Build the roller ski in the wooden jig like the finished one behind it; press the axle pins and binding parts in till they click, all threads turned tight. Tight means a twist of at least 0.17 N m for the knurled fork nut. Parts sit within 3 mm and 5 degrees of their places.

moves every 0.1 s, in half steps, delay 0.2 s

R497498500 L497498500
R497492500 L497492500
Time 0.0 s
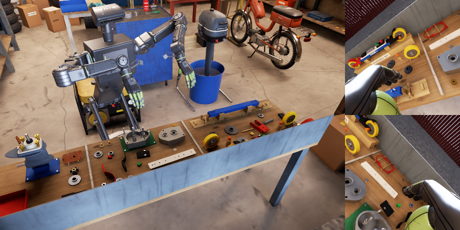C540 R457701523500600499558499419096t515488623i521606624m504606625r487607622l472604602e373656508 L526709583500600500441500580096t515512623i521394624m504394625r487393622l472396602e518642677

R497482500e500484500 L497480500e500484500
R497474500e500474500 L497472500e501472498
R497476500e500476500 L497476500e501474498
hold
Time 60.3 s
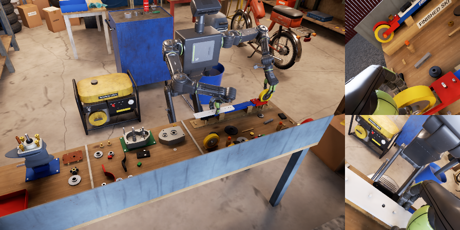C540 R575745557500600500463500593037t514519624i524571625m506571625r490543556l478542551e517689552 L677742610501600501463499593018t515471624i524438625m506437625r489457556l478458551e673671705

hold
R496498499
hold
hold
hold
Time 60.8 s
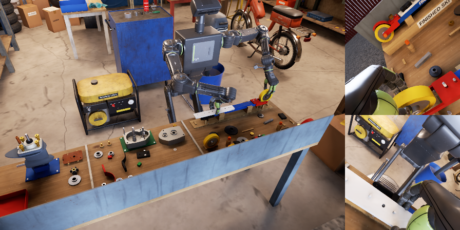C540 R575745557500600500463500593037t514519624i524571625m506571625r490543556l478542551e516689552 L677743610500600501463499593018t515471624i524438625m506437625r489457556l478458551e673671705

L497498500
L497500500498498499500
L497504500
R496496502 L497506500t503477492i497513496m500511496
L497506500
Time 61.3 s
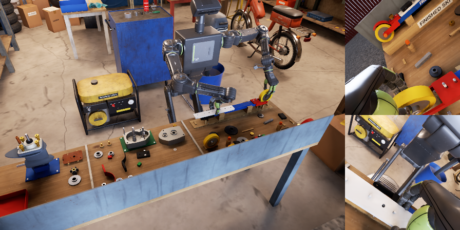C540 R575745556500600500463500593037t514519624i524571625m506571625r490543556l478542551e516689552 L677743610501600500462500593018t515471624i524438625m506437625r489457556l478458551e673671705

L497506500
L497508500
L497508500
L499508502
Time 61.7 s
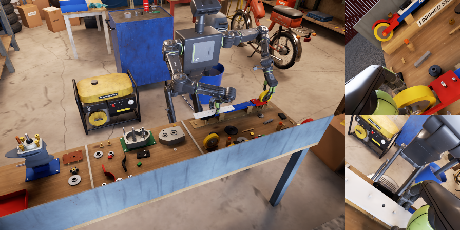C540 R574745557500600500463500593037t514519624i524571625m506571625r490543556l478542551e516689552 L677746610501600500462500593018t515471624i523438626m506437625r489457556l478458551e674671704

L499508502
L497508500
L497508500
L497506500
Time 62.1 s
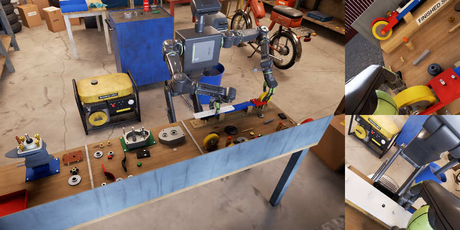C540 R574745557500600500463500593037t514519624i524571625m506571625r490543556l478542551e516689552 L677748610501600501462500593018t515471624i523438626m506437625r489457556l478458551e674671703

L496506502
L496508502
L499508502
L499508502
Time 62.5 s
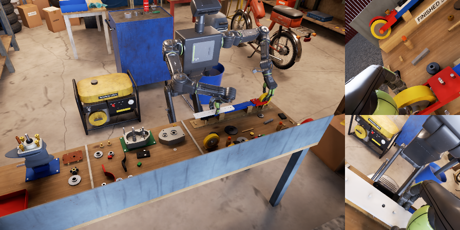C540 R574745557500600500463500593037t514519624i524571625m506571625r490543556l478542551e516689552 L677751610501600500462500593018t515471624i523438626m506437625r489457556l478458551e675672702

L497508500
L497508500
L497506500
L496506502
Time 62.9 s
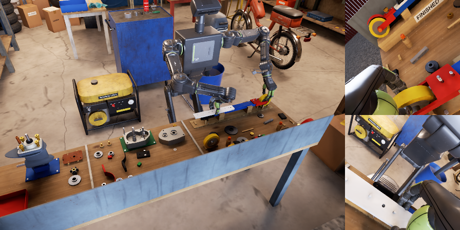C540 R574745557500600500463500593037t514519624i524571625m506571625r490543556l478542551e516689552 L677753609501600500462500593018t515471624i523438626m506437625r489457556l478458551e675672701

L498496503
Rm500490496
hold
hold
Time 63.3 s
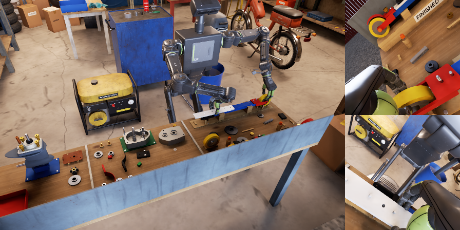C540 R574745557500600500463500593037t514519624i524571625m506571625r490543556l478542551e516689552 L677753610501600500462500593018t515471624i523438626m506437625r489457556l478458551e675672701

hold
hold
R497478500 Lt501488497i499506498m500505498
R497460500e499472494 Lt499500500i500501500m500501500
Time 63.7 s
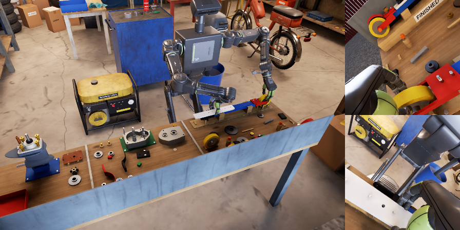C540 R574745557500600500463500593036t514519624i524571625m506571625r490543556l478542551e516689552 L677753610501600500462500593018t515471624i523438626m506437625r489457556l478458551e675672701

R498454503e500462493 Lt500502500i500498500m500498500
R498460503e502464494 L497494500t500504500i500496500m500496500
R497476500e501484498 L497478498t501506500i500490500m500491500r500501502l500501501
Re503496500 L497460490t501501500i500497500m500497500l500500502
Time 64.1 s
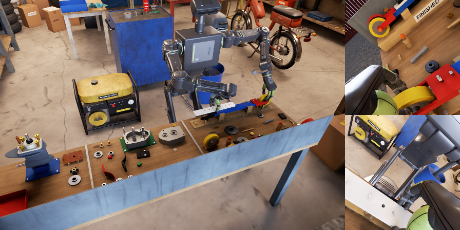C540 R574736557500600500463500593036t514519624i524571625m506571625r490543556l478542551e516682551 L677753610501600500462500593023t514474624i523436626m506435626r489457556l478458551e675672701

L499456462t500502500i500496500m500496500r500502506l501502505
L501464430r500501504l500501504
L504472407500502500500l501502505
L505482395t500499500r500500502l501501504
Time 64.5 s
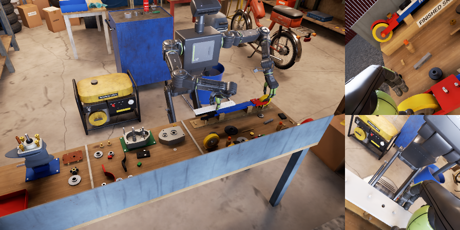C540 R574735557500600500463500593036t514519624i524571625m506571625r490543556l478542551e516681550 L677745602501600500462500593033t515478625i523430626m507430626r490459561l478460555e677673696

L503486391
L503486391500500500500r500500502
L503486394500502500500r500500502e506502394
L503488394r500500502
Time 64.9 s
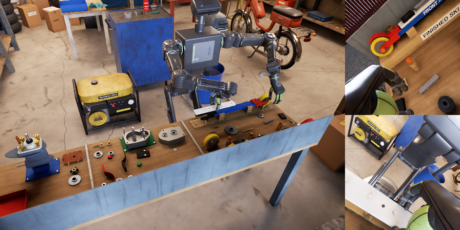C540 R574736556500600500463500593036t514519624i524571625m506571625r490543556l478542551e516681550 L679742578500600501463499593033t515477625i523429626m507429626r490459563l479461559e682676675

L506490394
L505498402
L502516428r500501501
L499532459
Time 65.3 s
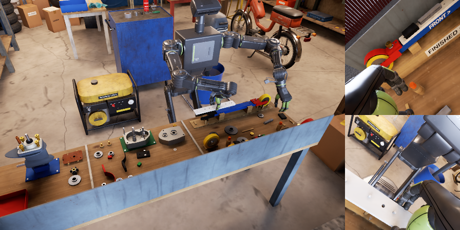C540 R574736556500600500463500593036t514519624i524571625m506571625r490543556l478542551e516681550 L680741555500600501464499593033t515477625i523429626m507429626r490459565l479461559e680677653

L499524484
L498506499
hold
L498498503
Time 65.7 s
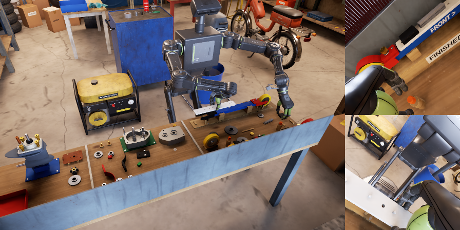C540 R574736557500600500463500593036t514519624i524571625m506571625r490543556l478542551e516681550 L681746549501600501464499593033t515477625i523429626m507429626r490460566l479461559e678680646

L500502500
L506516492500502500500
L513532487
L514544485
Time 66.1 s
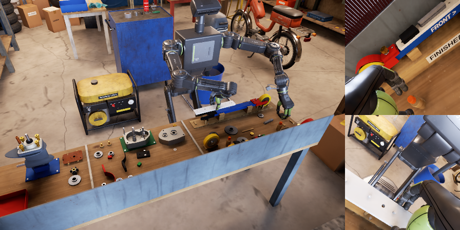C540 R574736557500600500463500593036t514519624i524571625m506571625r490543556l478542551e516681550 L682747549501600501464499593033t515477625i523429626m507429626r490460566l479461559e678680646

L511548489
L505540494
L500528500
L496512502
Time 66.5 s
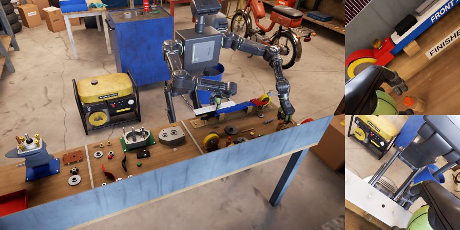C540 R574736556500600500463500593036t514519624i524571625m506571625r490543556l478542551e516681550 L684757546500600501465499594033t515477625i523429626m507429626r490460566l479461559e676685642

hold
hold
Lt500494500i500506500m500506500
hold
L499498502i500506500m500506500
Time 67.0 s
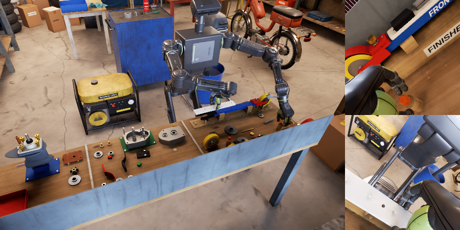C540 R574736557500600500463500593036t514519624i524571625m506571625r490543556l478542551e515681550 L684759546501600501465499594033t515477625i523429626m507429626r490460566l479461559e676686641

Lt500495500i500507500m500506500
Lt500495500i500506500m500506500
Li500507500m500506500
Lt500495500i500507500m500506500
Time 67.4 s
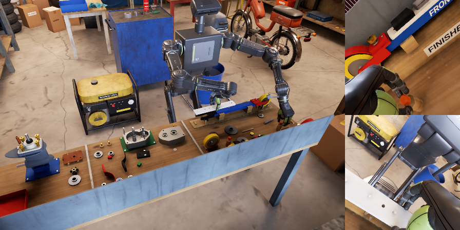C540 R574736557500600500463500593036t514519624i524571625m506571625r490543556l478542551e516681550 L684759546501600501465499594018t515470625i523438626m507437626r490460566l479461559e676686641

Lt500500499i500502499m500506499
Lt501493498i500504498m500503498
Lt502481494i498509496m499507496r500500498l500500498
Lt503473490i498513495m499510494r500500497
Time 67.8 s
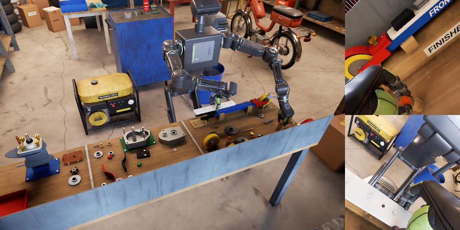C540 R574736557500600500463500593036t514519624i524571625m506571625r490543556l478542551e516681550 L684759546501600501465499594012t515470625i524442626m507442626r490460566l479461559e675686641

Lt502478492i498511496m499508496l501500497
Lt502480493m499509496r500500497
Lt502480493i497512496r500500497l501499497
hold
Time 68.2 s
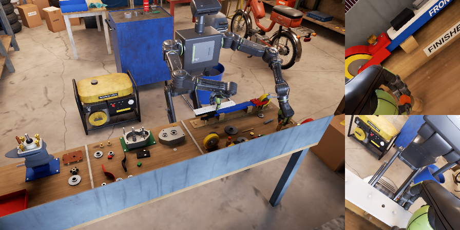C540 R574736557500600500463500593036t514519624i524571625m506571625r490543556l478542551e516681550 L684760546501600501465499594009t515466624i525442626m506442625r490460563l479461557e676686641

Lt503479492i497513495r500500497l500500498
Lm500509496r500499497l500500498
Lt503478492
Lt503477491i497514495m500510495r500499498l500499498
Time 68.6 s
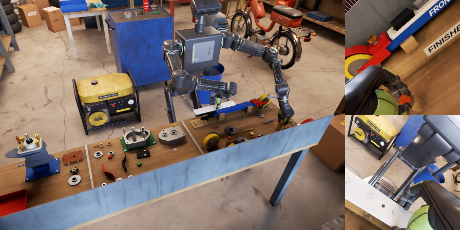C540 R574736557500600500463500593036t514519624i524571625m506571625r490543556l478542551e516681550 L684759546501600501465499594009t515466624i524442626m505443625r490460560l479460554e676686641

Lr500499498
Lt503476491
L496496502t503476490i497515494r500499499l500499499
Lt503475490m500511495r500499499
hold
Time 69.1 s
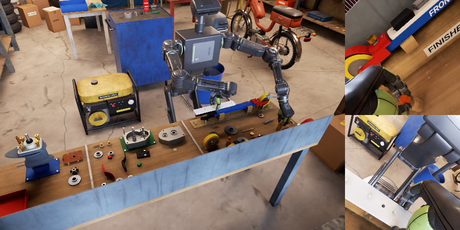C540 R574736557500600500463500593036t514519624i524571625m506571625r490543556l478542551e516681550 L684759546501600501465499594008t515466624i524442626m505443625r490459557l478459552e676686641

Lm500511494r499499499
Lt503474489i495515493m500512494
Li495516493
L497490500
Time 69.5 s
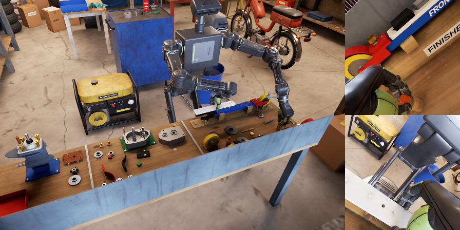C540 R574736557500600500463500593036t514519624i524571625m506571625r490543556l478542551e516681550 L684759546501600501465499594008t515466624i526443626m506443625r490458556l478458551e676686641

L497482500e500490497
L496466502t504473488e503480502
L496450502
L496438502
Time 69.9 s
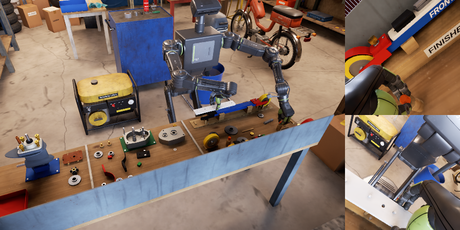C540 R574736557500600500463500593036t514519624i524571625m506571625r490543556l478542551e516681550 L684757546501600501465499594008t515466624i524442626m506443625r489457556l478458551e676684642

L499426502
L499430502
L496442502
L496464502
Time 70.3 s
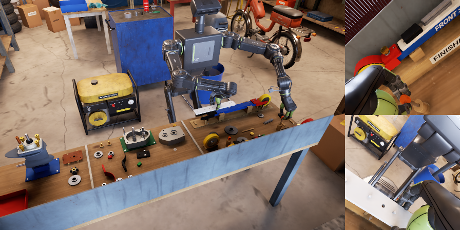C540 R574736557500600500463500593036t514519624i524571625m506571625r490543556l478542551e516681550 L684744546501600501465500594008t515466624i525442626m506443625r489457556l478458551e678679644

L499482502
L497494500
hold
hold
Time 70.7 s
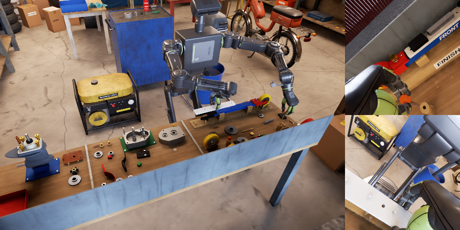C540 R574736557500600500463500593036t514519624i524571625m506571625r490543556l478542551e516681550 L684738546501600501465499594008t515466624i525442626m506443625r489457556l478458551e678677645

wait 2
B499506500
B496517500
B493529499
B491540499
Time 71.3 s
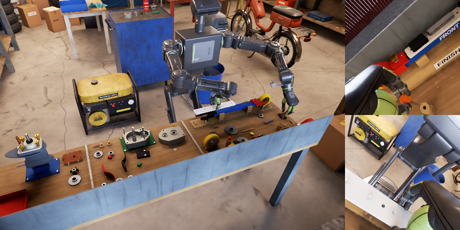C540 R575736557500600500463500593036t514519624i524571625m506571625r490543556l478542551e518681552 L685737546501600501465499594008t515466624i525442626m506443625r489457556l478458551e680677646

B489548499
B488552499
B488553499
B488553499
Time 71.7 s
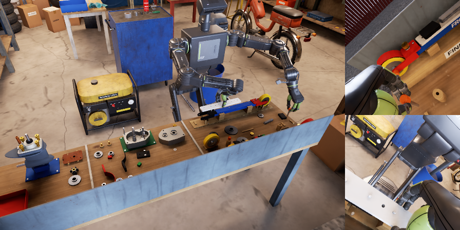C540 R591736568500600500464500593036t514519624i524571625m506571625r490543556l478542551e534681564 L701738557501600501465499594008t515466624i525442626m506443625r489457556l478458551e697677658

B489549499
Lt504473489i496517493m499511495 B491542499
B493532500
B495522500
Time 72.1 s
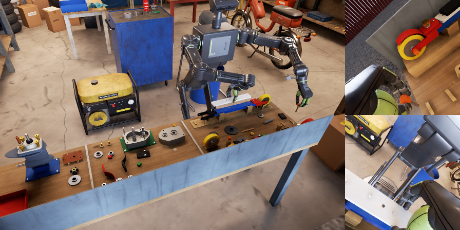C540 R609736581500600500464500593036t514519624i524571625m506571625r490543556l478542551e552681576 L719738570500600501465499594008t515466624i525442626m506443625r489457556l478458551e715677669

B497510500
hold
hold
Li495518492
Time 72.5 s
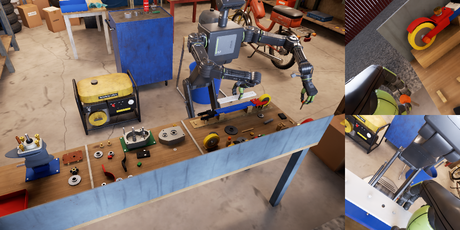C540 R616736586500600500464500593036t514519624i524571625m506571625r490543556l478542551e556681580 L726738574500600501465499594008t515466624i525442626m506443625r489457556l478458551e719677672

R504496505
hold
hold
hold
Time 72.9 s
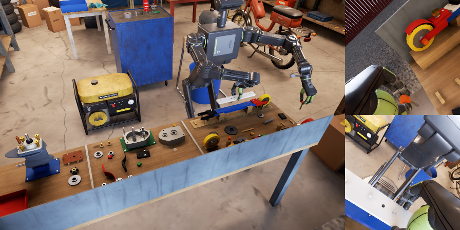C540 R615736585500600500464500593036t514519624i524571625m506571625r490543556l478542551e557681579 L725738574501600501465499594008t516466624i522441626m506444625r489457556l478458551e719677673

Rt503521496
hold
R497500500 L496496502t501473488
R496522502 L485498519491506488500
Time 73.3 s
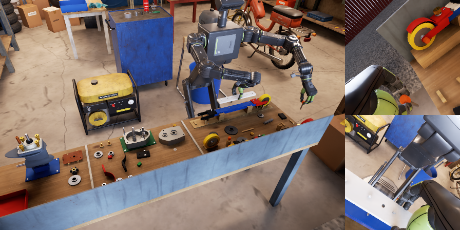C540 R615736585500600500464500593037t515519624i524571625m506571625r490543556l478542551e557681580 L725738574501600501465499594008t516466624i522441626m506444625r489457556l478458551e719677673

R494554501498500499500 L468498538481514475500
R493568500 L448498554475520470500
R494562501498498499500 L438498564473522469500
R496538502t501521495m500491497 L436500567474520468500
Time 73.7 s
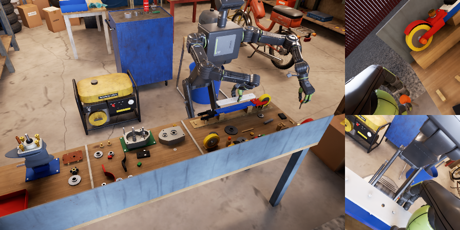C540 R615744585500600500464500593036t516519625i524571625m506571624r490543556l478542551e557687580 L721738579512599491472512595008t516466624i522441626m506444625r489457556l478458551e722678683

R497514500 L434500566474520468500t500473489m500509495
L434500566474520468500
L435500568474520468500
L436500567474522468500
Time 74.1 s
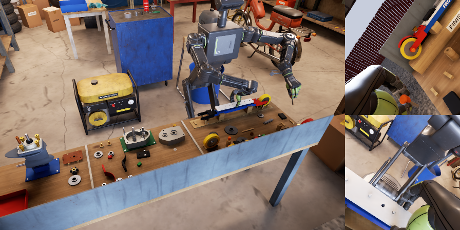C540 R615751585500600499463501593037t515519625i524571625m506571624r490543556l478542551e557689581 L708738592532590469493534594008t516466624i522441626m506444625r489457556l478458551e723682698

L437500568474522468500
L439502566474520468500e496508532
L437502565474520468500
L438500564474520468500
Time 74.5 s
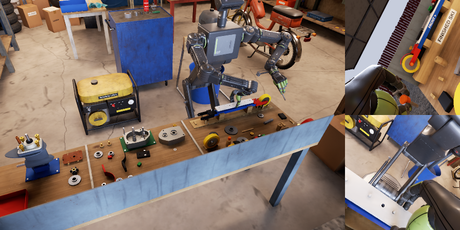C540 R615751585500600499463501593037t515519625i524571625m506571624r490543556l478542551e557689581 L695738606544573448517550585008t515466624i522441626m506444625r489457556l478458551e722685708

L440502565474520468500t499473489m500509496
L440502565473522466500
Rt500521495 L438502564473522466500
L438508564474520468500
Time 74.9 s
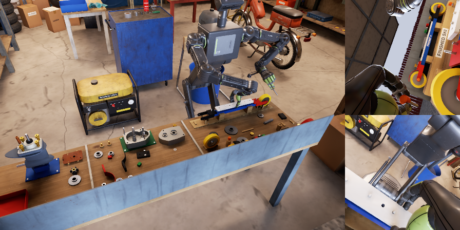C540 R615751585501600499463501593037t515519625i524571625m506571624r490543556l478542551e557689581 L683738619550550429541558570008t515466624i522442626m506444625r489457556l478458551e720689713

L442516562474520468500
L451536551473520466500t503473489i499517493m500511495e489546481
L462560536473520466500e484558468
L478578516478518470500e481562463
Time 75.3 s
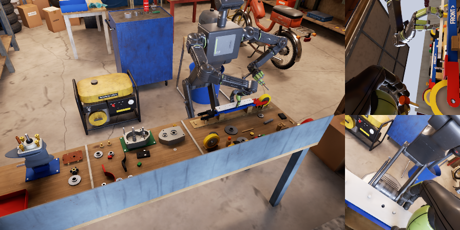C540 R615751585501600499463501593036t514519624i524571625m506571625r490543556l478542551e557689581 L670739632546523414564558550008t511466624i522443625m506442625r489457556l478458551e718697712

L493584500483514477500t506475490i497514494m500512494e478560463
L499576492490508487500e477552467
L500564490t507473489m499513493e480542474
L500538493
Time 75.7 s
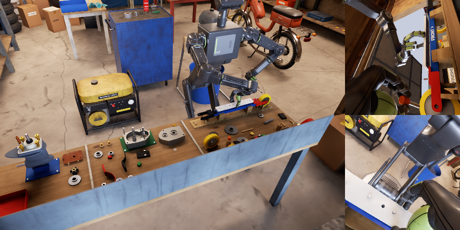C540 R615751585500600499463501593036t514519624i524571625m506571625r490543556l478542551e557689581 L666755635537501407580550533007t510466624i525445625m507442626r489457556l478458551e714709704

Lt507473489i495514494
hold
Lt508473489i495515493
hold
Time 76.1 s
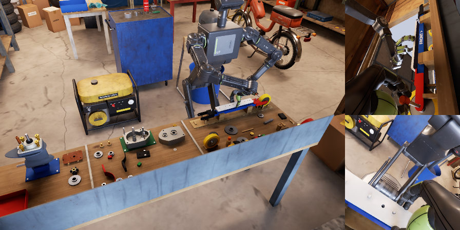C540 R615751585500600499463501593036t514519624i524571625m506571625r490543556l478542551e557689581 L666762634537500407580550532007t511466624i525445625m506442625r489457556l478458551e712713702

hold
hold
L498500499
hold
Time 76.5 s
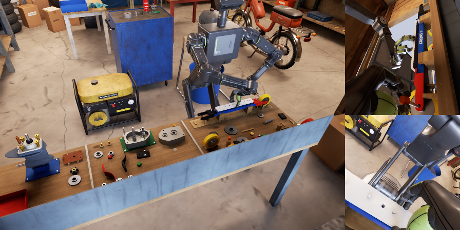C540 R615751585500600499463501593036t514519624i524571625m506571625r490543556l478542551e557689581 L666762634537500407580550532008t512466624i524444625m506443625r489457556l478458551e712713702

Lt508472489m500512495
hold
hold
hold
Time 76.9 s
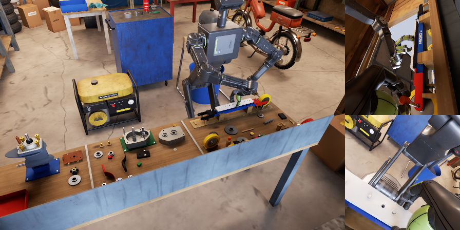C540 R615751585500600499463501593036t514519624i524571625m506571625r490543556l478542551e557689581 L666763633537500407580550532008t514466624i524443626m506443625r489457556l478458551e712713702

L499494502504502501500
Rt502521495 L500492500506504502500t503472488i496519491m499509495
L500494497
L498498496
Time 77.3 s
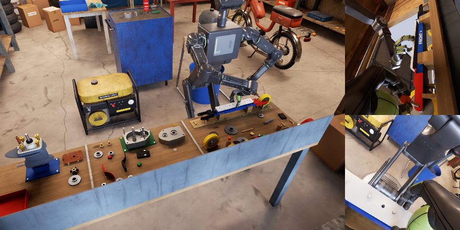C540 R615751585500600499463501593036t514519624i524571625m506571625r490543556l478542551e557689581 L666762633536502407580550533008t517466624i524442626m506444625r489457556l478458551e713711703

L500498493
L502498491
L502496491
L502496491i493519491
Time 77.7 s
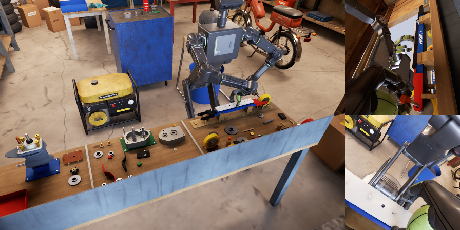C540 R615751585500600499463501593036t514519624i524571625m506571625r490543556l478542551e557689581 L667762632535503407580550532006t514466624i527444625m505444625r489457556l478458551e713711702

L502498491
L502498491
L503498490
L499498502
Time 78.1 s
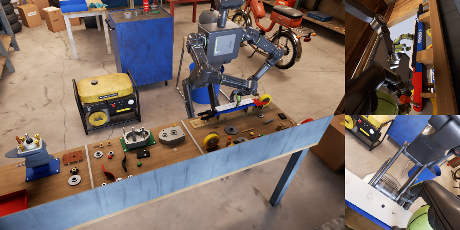C540 R615751585500600499463501593036t514519624i524571625m506571625r490543556l478542551e557689581 L667762630535503406581550532006t514466624i526444625m505445624r489457556l478458551e713711702

hold
hold
Lt507473489m501509496
hold
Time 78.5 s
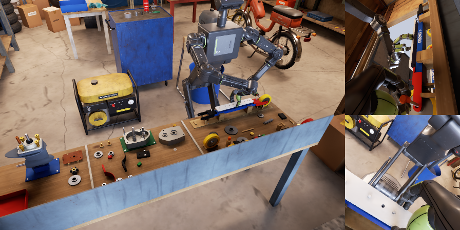C540 R615751585500600499463501593036t514519624i524571625m506571625r490543556l478542551e557689581 L667762630535503407580550532006t514466624i526444625m505445624r489457556l478458551e713711702

hold
Lt505472488m500508496
Rt503522495 L498498503
hold
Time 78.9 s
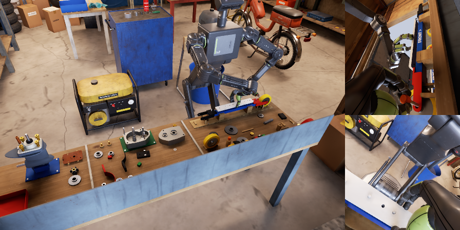C540 R615751585500600499463501593036t514519624i524571625m506571625r490543556l478542551e557689581 L667762631535503407580550532007t516466624i526443625m507445624r489457556l478458551e713711702

L499496504
L500496503497500500500
L501496498m499507497
L499496494
